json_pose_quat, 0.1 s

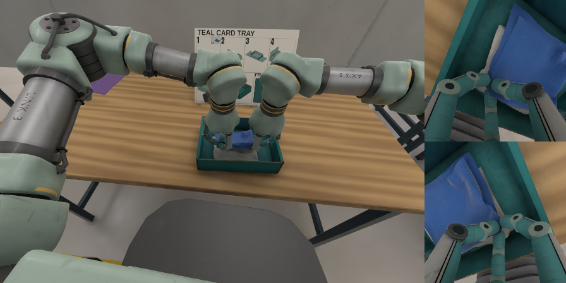R 471 -82 869, 10 2 -99, -80 -59 -9, 5, tips 0 -3 142, 13 8 146, -8 11 143. L 459 37 870, 10 1 -99, 91 -41 9, 6, tips 0 3 143, 14 -8 146, -7 -12 142. Base. Head 9 49. Camera 104 11 1278, 65 10 -75, 15 -99 0
{"right": {"position": [0.471, -0.082, 0.869], "rotation": [0.031, -0.890, 0.453, -0.043], "gripper": 0.005, "thumb": [0.000, -0.003, 0.142], "index": [0.013, 0.008, 0.146], "middle": [-0.008, 0.011, 0.143]}, "left": {"position": [0.459, 0.037, 0.870], "rotation": [0.025, 0.837, 0.545, 0.044], "gripper": 0.006, "thumb": [0.000, 0.003, 0.143], "index": [0.014, -0.008, 0.146], "middle": [-0.007, -0.012, 0.142]}, "base": [0.000, 0.000, 0.000], "head": [0.149, 0.849]}

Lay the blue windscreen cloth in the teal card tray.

{"right": {"position": [0.467, -0.082, 0.866], "rotation": [0.032, -0.890, 0.453, -0.053], "gripper": 0.000, "thumb": [0.000, 0.008, 0.135], "middle": [-0.001, 0.000, 0.136]}, "left": {"position": [0.455, 0.038, 0.866], "rotation": [0.028, 0.837, 0.544, 0.051], "gripper": 0.000, "thumb": [0.000, -0.008, 0.136], "index": [0.013, -0.008, 0.145], "middle": [-0.001, -0.001, 0.136]}, "head": [0.152, 0.850]}
